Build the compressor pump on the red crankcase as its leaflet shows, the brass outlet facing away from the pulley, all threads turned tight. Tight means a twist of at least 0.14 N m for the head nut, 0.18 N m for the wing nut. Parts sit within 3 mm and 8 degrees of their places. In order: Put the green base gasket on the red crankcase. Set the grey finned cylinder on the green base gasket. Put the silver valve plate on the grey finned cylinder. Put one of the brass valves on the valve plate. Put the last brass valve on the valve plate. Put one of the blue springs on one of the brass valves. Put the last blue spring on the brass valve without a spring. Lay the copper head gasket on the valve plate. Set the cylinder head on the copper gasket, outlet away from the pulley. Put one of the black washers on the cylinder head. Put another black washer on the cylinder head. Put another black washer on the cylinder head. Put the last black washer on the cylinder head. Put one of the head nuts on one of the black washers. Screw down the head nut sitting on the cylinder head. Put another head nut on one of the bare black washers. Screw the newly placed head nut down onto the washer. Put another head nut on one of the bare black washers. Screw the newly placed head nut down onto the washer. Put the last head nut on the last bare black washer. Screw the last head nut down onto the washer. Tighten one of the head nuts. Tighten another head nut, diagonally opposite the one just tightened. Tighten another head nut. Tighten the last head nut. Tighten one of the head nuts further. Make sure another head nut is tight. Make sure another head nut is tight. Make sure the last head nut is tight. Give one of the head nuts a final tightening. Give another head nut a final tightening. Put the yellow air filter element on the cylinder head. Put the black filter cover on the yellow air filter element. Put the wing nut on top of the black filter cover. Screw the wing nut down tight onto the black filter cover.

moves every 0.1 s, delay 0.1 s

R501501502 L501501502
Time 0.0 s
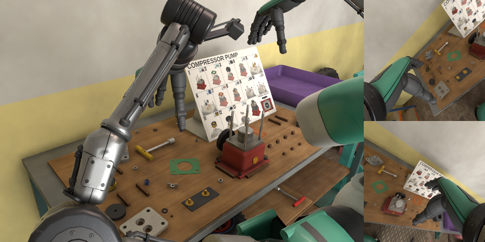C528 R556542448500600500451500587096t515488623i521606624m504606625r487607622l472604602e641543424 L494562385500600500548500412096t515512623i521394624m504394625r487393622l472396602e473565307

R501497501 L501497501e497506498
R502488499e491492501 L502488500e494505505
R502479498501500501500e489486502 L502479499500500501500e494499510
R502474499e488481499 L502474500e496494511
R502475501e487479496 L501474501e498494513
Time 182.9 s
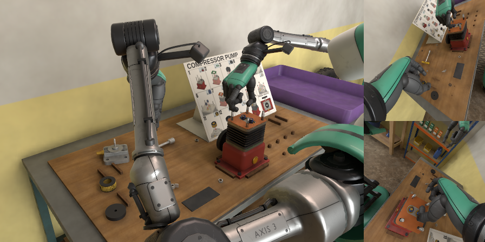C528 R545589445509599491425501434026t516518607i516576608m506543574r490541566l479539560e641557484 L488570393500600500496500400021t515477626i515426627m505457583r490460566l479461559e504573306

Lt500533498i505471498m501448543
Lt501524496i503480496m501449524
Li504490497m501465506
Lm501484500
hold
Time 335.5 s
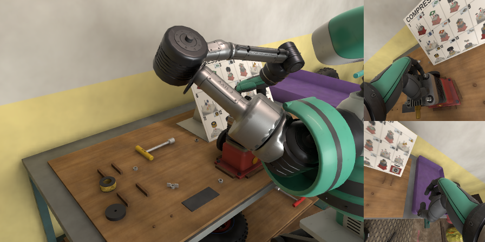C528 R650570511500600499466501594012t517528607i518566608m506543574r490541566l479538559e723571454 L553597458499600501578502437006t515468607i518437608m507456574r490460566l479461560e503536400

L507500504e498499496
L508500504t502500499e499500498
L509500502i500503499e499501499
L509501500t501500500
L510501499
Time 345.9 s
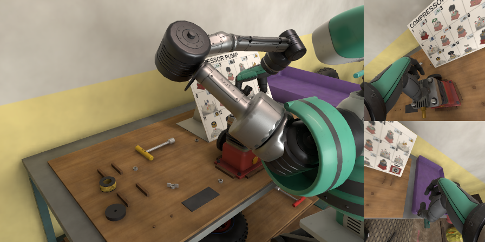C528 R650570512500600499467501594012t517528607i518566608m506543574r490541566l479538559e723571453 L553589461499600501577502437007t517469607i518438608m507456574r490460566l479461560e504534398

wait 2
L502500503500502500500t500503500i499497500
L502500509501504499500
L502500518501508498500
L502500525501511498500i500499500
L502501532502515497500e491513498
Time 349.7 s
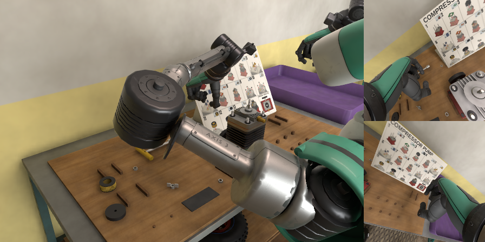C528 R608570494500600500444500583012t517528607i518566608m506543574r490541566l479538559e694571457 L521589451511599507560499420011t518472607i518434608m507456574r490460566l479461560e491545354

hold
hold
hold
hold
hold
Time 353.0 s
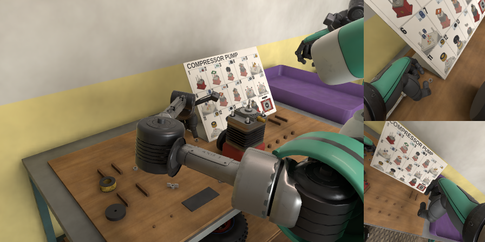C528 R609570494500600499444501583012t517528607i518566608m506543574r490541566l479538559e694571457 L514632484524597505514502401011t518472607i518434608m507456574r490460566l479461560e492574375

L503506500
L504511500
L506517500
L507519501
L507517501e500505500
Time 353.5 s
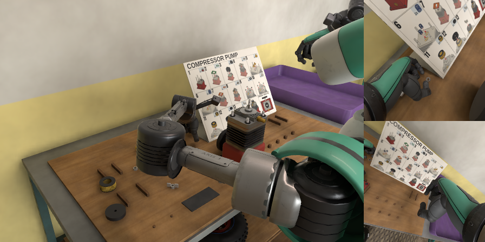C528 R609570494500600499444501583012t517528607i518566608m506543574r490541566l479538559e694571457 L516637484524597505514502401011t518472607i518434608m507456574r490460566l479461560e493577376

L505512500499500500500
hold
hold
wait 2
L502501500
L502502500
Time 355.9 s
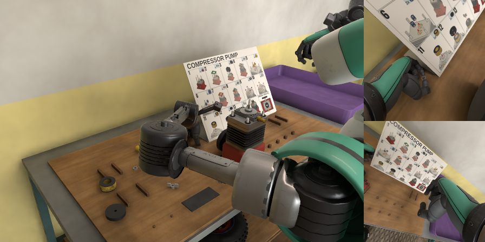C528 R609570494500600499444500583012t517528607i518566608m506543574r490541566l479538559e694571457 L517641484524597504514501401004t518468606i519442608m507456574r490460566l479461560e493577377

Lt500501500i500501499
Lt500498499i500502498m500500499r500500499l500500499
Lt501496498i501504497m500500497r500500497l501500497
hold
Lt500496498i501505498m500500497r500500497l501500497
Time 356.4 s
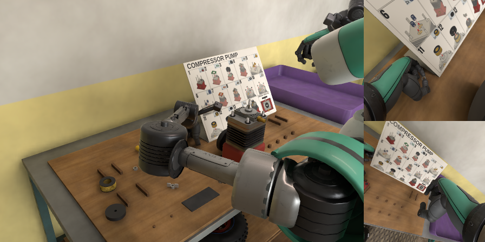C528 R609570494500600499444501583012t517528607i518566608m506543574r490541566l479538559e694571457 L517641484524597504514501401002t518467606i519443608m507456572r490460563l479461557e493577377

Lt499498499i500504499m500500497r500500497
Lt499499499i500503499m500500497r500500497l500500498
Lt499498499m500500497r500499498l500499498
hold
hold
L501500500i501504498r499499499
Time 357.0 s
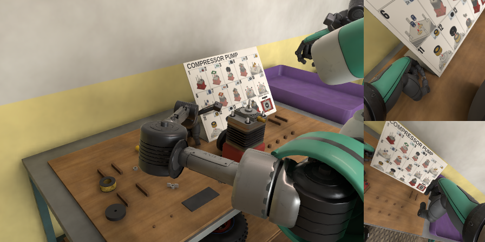C528 R609570494500600499444500583012t517528607i518566608m506543574r490541566l479538559e694571457 L517641484524597505514501401002t518466606i518442608m507456567r491459560l479460554e493577377

L501499500i501505498m500500499l500499499
L500497500i501504498r499499498
L500495499t500499499r500500499
L501491499m500500501r500500501l500501501
L502487498
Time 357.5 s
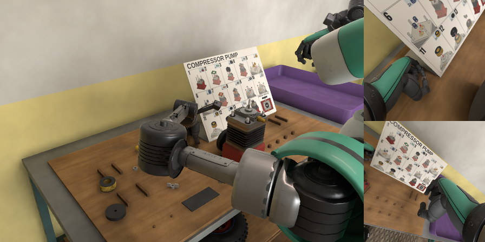C528 R609570494500600499444501583012t517528607i518566608m506543574r490541566l479538559e694571457 L516639484524597504514501401002t518466606i519443608m507456566r490459559l478459553e493576376

L501479491500498500500i500503498
L500472482500497500500
L499466471501495500500
L499465463500494500500t500498499i501504498e483478459
L501464459500493500500i501505498m500500499r500500499l501499499e485479457
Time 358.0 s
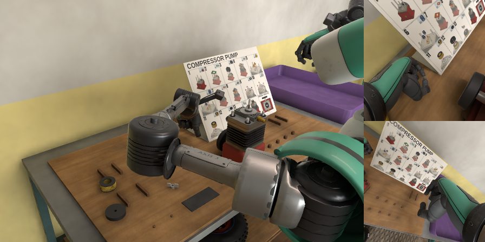C528 R609571494500600499444501583012t517528607i518566608m506543574r490541566l479538559e694571457 L515624473523597507520502402002t518466606i518442608m507456567r490458560l478460554e488568365

L504464460499493500500t499497498i501505497m500500498r500499498l501499498e489480459
L510462464499492500500t500496498i501506497m500500497
L517461468499492500500m500499498r500499498l500499498
L526461474500492500500m500499498r500499498
L532461480500493500500
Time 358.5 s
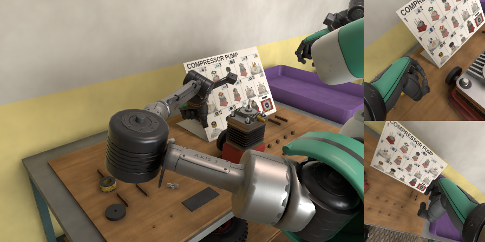C528 R609570494500600499444501583012t517528607i518566608m506543574r490541566l479538559e694571457 L521605456522597511534503406002t518466606i518443608m507455564r490457557l478458552e485558350

L537462485499493500500e506478497
L539464489499493500500e509475503
L537469492499493500500e509477504
L532476494499495500500
L521492496499497500500
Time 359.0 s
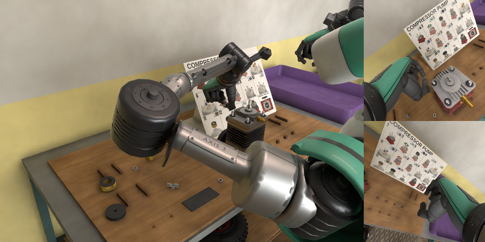C528 R609571494500600499444501583012t517528607i518566608m506543574r490541566l479538559e694571457 L538588450521597513545502411002t518466606i518443608m507455563r490457556l478458551e490547354

L511504498
L504508499t499496498
Lt499498499i501504498
Lt499499499i501503498m500500502r500501501l500501501
Lm500501503r500501502l501501502
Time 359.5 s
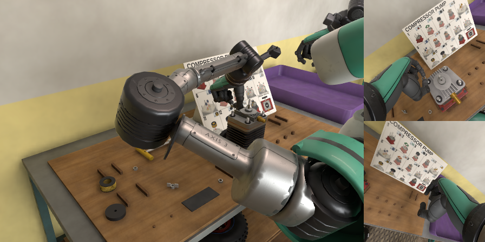C528 R608570494500600499444501583012t517528607i518566608m506543574r490541566l479538559e694571457 L540589450521597512545502411002t517466606i519443608m507455564r490457557l478458551e490546355

Lr500501503
Lm500501502l501501502
hold
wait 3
L501501501
hold
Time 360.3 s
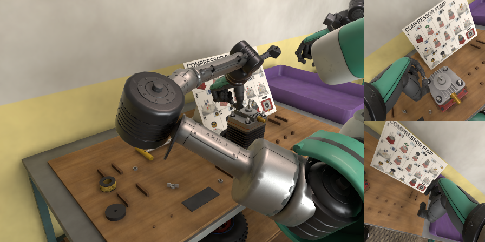C528 R609570494500600499444501583012t517528607i518566608m506543574r490541566l479538559e694571457 L540589450521597512545502411002t517466606i519443608m507456567r490458560l479460554e490546355

L502501501
hold
hold
hold
L501501500500499499500
L502502500500499497500
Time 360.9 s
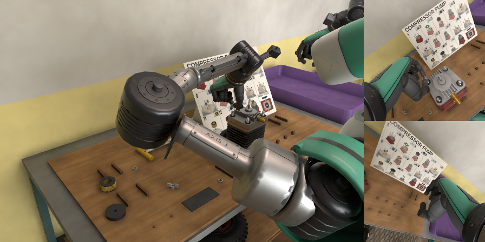C528 R609570494500600499444501583012t517528607i518566608m506543574r490541566l479538559e694571457 L540590450521597512546501411002t517466606i519443608m507456567r490458560l479460554e490546355

L502504501500500495500
L502505501500500495500
L502507501500500496500
L502507500
L502505500500500499500
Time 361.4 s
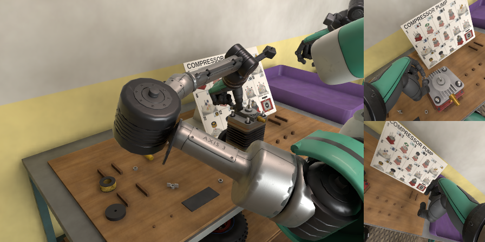C528 R609570494500600499444501583012t517528607i518566608m506543574r490541566l479538559e694571457 L540592450528595512546498411002t517466606i519443608m507456567r490458560l479460554e489549354

hold
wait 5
L501502500
L501504500
L501506499
L501506499
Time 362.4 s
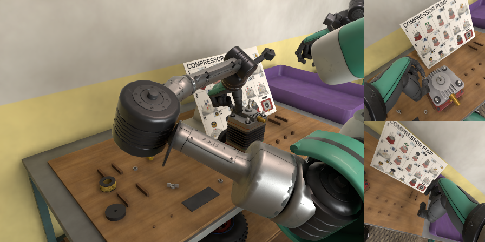C528 R609570494500600499444501583012t517528607i518566608m506543574r490541566l479538559e694571457 L540593450528595512546498411002t517466606i519443608m507456567r490458560l479460554e489550354

L501507500t501499499m500500501
L502507501
L502506500
L502500500i500503499
Lt500498499m500500499
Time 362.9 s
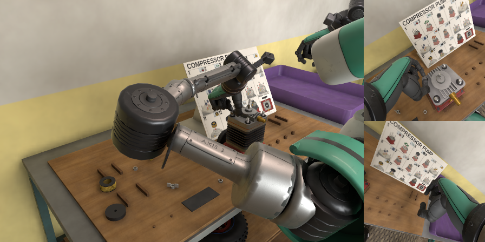C528 R609570494500600499444500583012t517528607i518566608m506543574r490541566l479538559e694571457 L540595450528595513546498411002t518466606i519443608m507456568r490458560l479460554e488551354

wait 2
L501501501
hold
Lt500499499i500503499
Li500501500
Lt500501500i500499500
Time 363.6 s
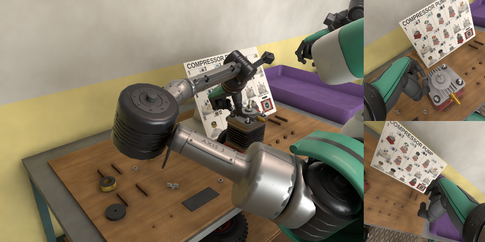C528 R609570494500600499444500583012t517528607i518566608m506543574r490541566l479538559e694571457 L540595450528595512546498411002t518467606i518443608m507456567r490458560l479460554e488551354

Li500498500
Lt500502500i500497500
Lt500502500
L502501500t500502500
L502501500499500503500t500501500i500498500m500500502r500501502l500500501
L502501500498500506500t500499500m500500504r500502503l500501502
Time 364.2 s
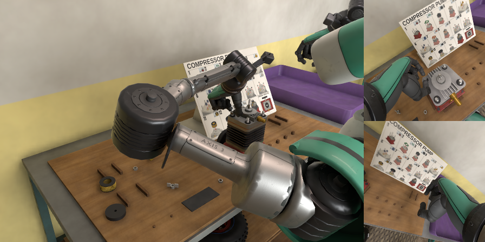C528 R608570494500600499444501583012t517528607i518566608m506543574r490541566l479538559e694571457 L540595450527596512546498411007t518470606i518439608m507457567r490459560l479460554e489550355

L502501500497500508500m499500505r500502503l500502503
L502501500497500509500m499500505r500501503
L502502500497500509500l500500502
L502502500497499509500t499499500
L502502500496499510500r500499501
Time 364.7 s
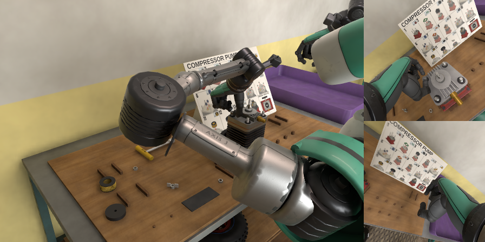C528 R609570494500600499444501583012t517528607i518566608m506543574r490541566l479538559e694571457 L540596450513599507547500411006t518469606i518438608m506457574r490460564l478461558e492546359

L502502500496500510500r500499501l501500501
L502502500497500509500
L502502500497500507500t500499500
L502501500498500504500
hold
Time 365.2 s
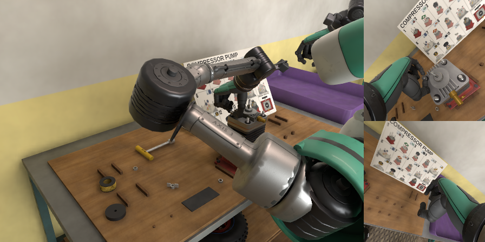C528 R609570494500600499444501583012t517528607i518566608m506543574r490541566l479538559e694571457 L539596450500600501546502411005t517468606i518438608m506457574r490460565l479461559e495543364

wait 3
L503501505
L503501509t501499500
L502501506
L499501501
L496501499t501496498e494501488
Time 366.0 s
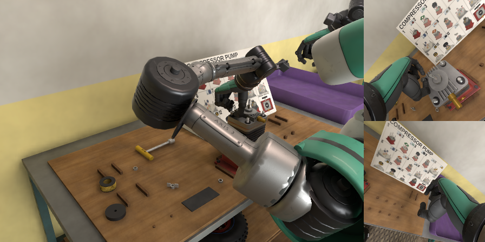C528 R609570494500600499444500583012t517528607i518566608m506543574r490541566l479538559e694571457 L540596451499600502546502411007t518470608i518438608m506457574r490460565l479461559e496543365

L494501499e495500488
L494501501t500496497
L494501502t499495497
L494501505t499494497
L493500507
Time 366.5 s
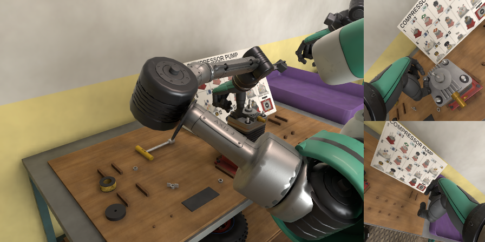C528 R609570494500600499444500583012t517528607i518566608m506543574r490541566l479538559e694571457 L538597450499600502546502411008t518470607i518438608m506457574r490460565l479461559e495543363

L492500507t500493497
L493501502
L503501484t502495498
L513501469500500501500t501500500
L515500477t500503502
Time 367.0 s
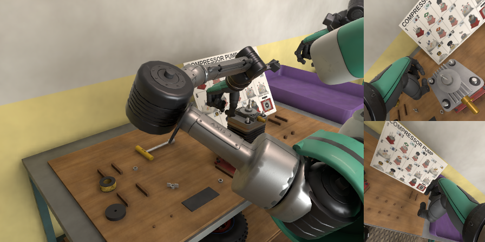C528 R609571495500600499444501583012t517528607i518566608m506543574r490541566l479538559e694571457 L536597448500600502546502411001t518463604i518438608m506457574r490460565l479461559e493544359

L512500495t500504502r500500501
L506501507
L503501509l500500501
L502501508i500500499
L505500507
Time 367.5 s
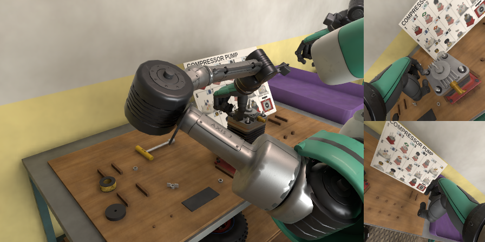C528 R608571494500600499444501583012t517528607i518566608m506543574r490541566l479538559e694571457 L538597446499600502547502412005t518467606i518438608m506457574r490460566l479461560e494543361

L507501506
L508500505i500501499e500498498
L509501503
L508500502i500503499
L504501507
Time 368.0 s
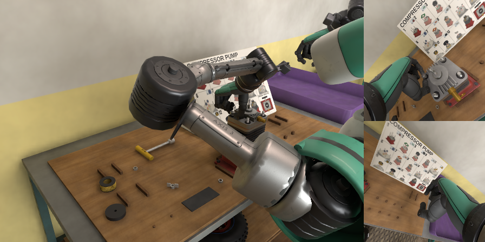C528 R608571495500600499444501583012t517528607i518566608m506543574r490541566l479538559e694571457 L540597448499600502547502412006t518467606i518436608m506457574r490460566l479461560e496542364

L499500513i500504499
L497501510
L496501502i500501500m500500501
L495501498t499498499i500499500
L493501497
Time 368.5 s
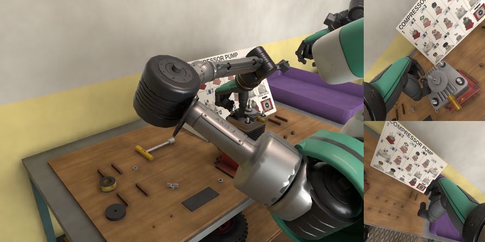C528 R609570494500600499444500583012t517528607i518566608m506543574r490541566l479538559e694571457 L540597451499600502546502411006t519470607i518439608m506457574r490460566l479461560e496543365

L492501499t497497499
L492501502
L493501505t497496498
L494501506
L494501505t501495497
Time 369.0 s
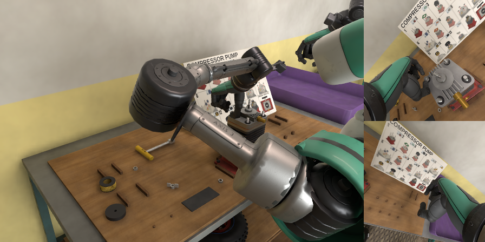C528 R608570494500600499444500583012t517528607i518566608m506543574r490541566l479538559e694571457 L536597451499600502546502411007t515470607i518438608m506457574r490460566l479461560e495544364

L494501500
L503501484
L513501470t502500500e493496476
L515500477t501502501e496496483
L511500495
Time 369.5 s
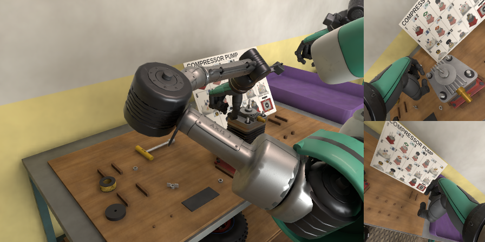C528 R608571495500600499444501583012t517528607i518566608m506543574r490541566l479538559e694571457 L537597445499600502546502411003t517466605i518438608m506457574r490460566l479461560e493543359

L506501507t500502501
L502501509t500501501
L503501508
L504500507
L507500506i500501500
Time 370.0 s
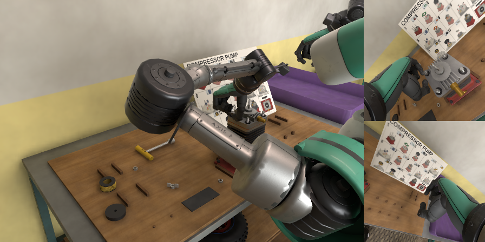C528 R608570494500600499444501583012t517528607i518566608m506543574r490541566l479538559e694571457 L538597447499600502547502412005t517468606i518438608m506457574r490460566l479461560e495543362

L508500504i500501500
L509501502i500502500
L508501502
L504501508
L500501514i501504499
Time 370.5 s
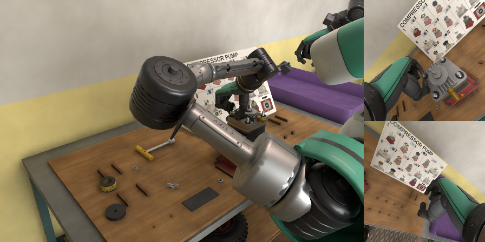C528 R608570494500600499444501583012t517528607i518566608m506543574r490541566l479538559e694571457 L540597449499600502547502412006t517468607i517436609m506457574r490460566l479461560e496542365

L497501510
L497500502i500500499
L495501498
L494501498t499497499
L493501500
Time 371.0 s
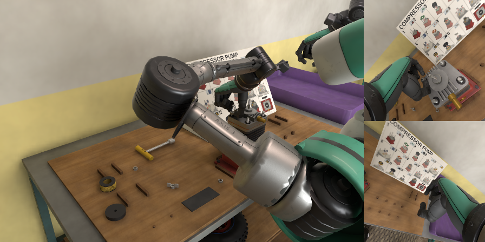C528 R609570494500600499444500583012t517528607i518566608m506543574r490541566l479538559e694571457 L539597451499600502546502411007t519470607i518439607m506457574r490460566l479461560e496543365

L493501502t498496498
L493501504
L492502506
L490502506t498494497
L492501502t500494497
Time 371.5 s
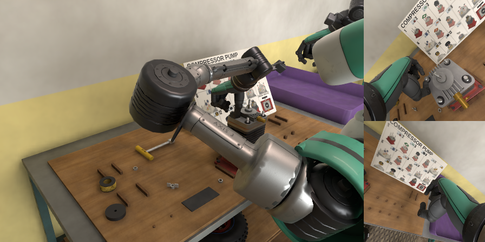C528 R609570494500600499444500583012t517528607i518566608m506543574r490541566l479538559e694571457 L536597451499600502546502411007t516470607i518438607m506457574r490460566l479461560e494544363

L503500485t501495498e493499481
L514500469t501500500e493496476
L516500476t501503501
L511500495
L505501508
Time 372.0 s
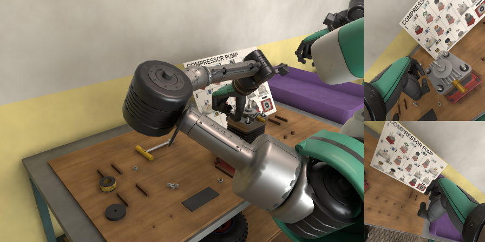C528 R609570494500600499444500583012t517528607i518566608m506543574r490541566l479538559e694571457 L538597444499600502546503411004t517466605i518438607m506457574r490460566l479461560e494542360

L502502509
L502501508i500499501
L504500507
L507500506t500500501
L508501504
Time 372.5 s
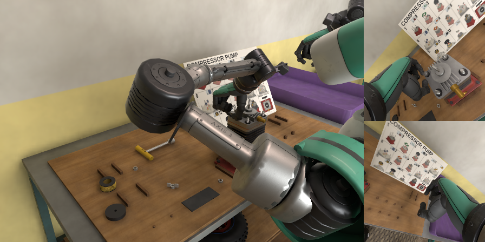C528 R608570494500600499444501583012t517528607i518566608m506543574r490541566l479538559e694571457 L539597447499600502547502412005t517467606i518437608m506457574r490460566l479461560e495543362

L509501502
L508501501i500502499
L503501503i500503499
L498501504i500504499
L497501503
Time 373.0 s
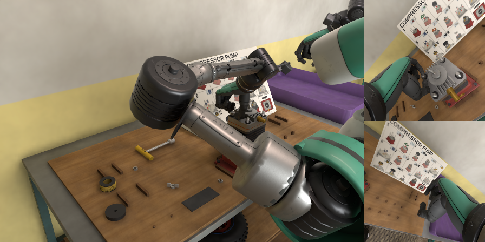C528 R609571494500600499444501583012t517528607i518566608m506543574r490541566l479538559e694571457 L540597449499600502546502411006t517468607i518437608m506457574r490460566l479461560e496543364

hold
Li500500499
Li500499500
hold
hold
L503500506
